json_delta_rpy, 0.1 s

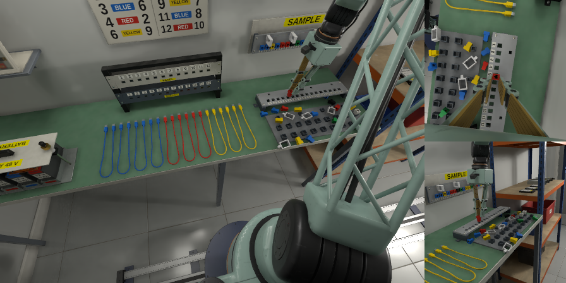R 666 -355 945, 0 13 -99, 100 0 0, 20. Base. Camera 48 195 1579, 53 -12 -84, -22 -98 0

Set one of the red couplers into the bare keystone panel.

{"arm": {"position": {"x": -0.5, "y": 0.2, "z": -1.5}, "rotation": {"roll": 0.2, "pitch": -0.1, "yaw": 0.0}, "grip": 0.07}}
